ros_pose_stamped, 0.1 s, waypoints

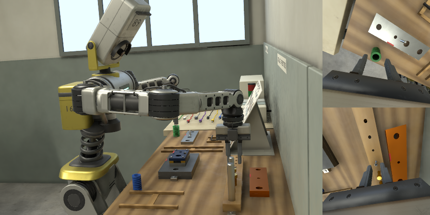R 507 -106 75, 0 0 -100, 100 -1 0, 24. L 192 550 80, 0 0 -100, 26 -97 0, 50. Base. Camera 564 -1435 485, -21 96 -16, 98 21 -7
right_pose: {position: {x: 0.5067, y: -0.1058, z: 0.0752}, orientation: {x: -0.712, y: -0.703, z: 0.001, w: 0.000}}
right_gripper: {position: 0.0237}
left_pose: {position: {x: 0.1920, y: 0.5499, z: 0.0804}, orientation: {x: 0.992, y: 0.129, z: 0.000, w: 0.000}}
left_gripper: {position: 0.0499}
base: {forward: 0.0000, left: 0.0000, turn_left: 0.000}

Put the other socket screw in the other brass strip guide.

right_pose: {position: {x: 0.5060, y: -0.1064, z: 0.0585}, orientation: {x: -0.712, y: -0.702, z: 0.001, w: 0.000}}
base: {forward: 0.0002, left: 0.0000, turn_left: 0.000}
